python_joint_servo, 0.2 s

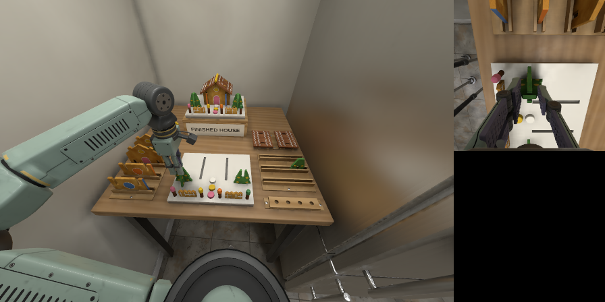R joints -88 106 73 118 68 96 59, 588 171 102, 1 -1 -100, 100 -4 1, 26. Torso joints 618. Base. Head 0 43. Camera 239 0 503, 73 0 -68, 0 -100 0
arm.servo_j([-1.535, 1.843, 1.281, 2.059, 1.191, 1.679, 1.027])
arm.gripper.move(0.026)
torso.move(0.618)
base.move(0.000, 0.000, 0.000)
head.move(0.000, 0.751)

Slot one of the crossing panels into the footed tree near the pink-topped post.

arm.servo_j([-1.534, 1.844, 1.282, 2.058, 1.191, 1.679, 1.028])
arm.gripper.move(0.041)
